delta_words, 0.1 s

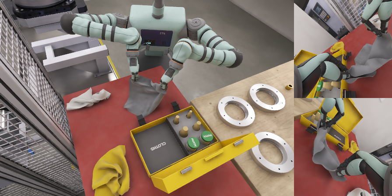R -42 666 613, 0 100 0, 1 0 -100, 0, tips 11 34 106, 18 43 106, 3 42 107. L 103 647 538, -1 100 0, 58 1 81, 0, tips 15 -31 105, 18 -43 105, 4 -38 105. Base. Camera 792, 2 81 59, 100 -3 0

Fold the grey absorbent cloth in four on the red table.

R left 12 up 25 near 13 ccw 1t506534484i497479489m501487493 L right 5 up 21 away 11 ccw 5 tipright 1t501470485i498518491m501509495 B500500500
